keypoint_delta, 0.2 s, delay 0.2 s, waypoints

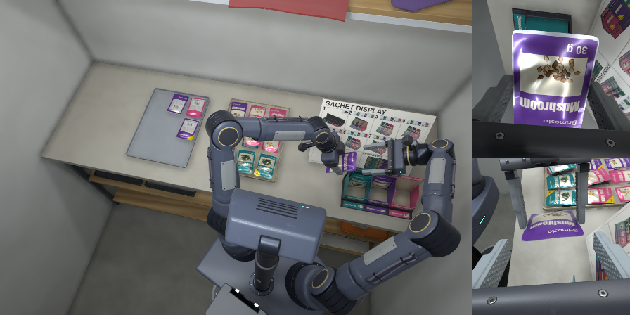R 407 1031 500, -83 52 18, 21 0 98, 89. L 328 1079 517, 51 85 -11, 20 0 98, 79. Base. Camera 1305, -5 89 45, 100 5 0

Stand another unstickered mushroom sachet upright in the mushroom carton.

R485510505 L500500500499500495501500505 B500499500
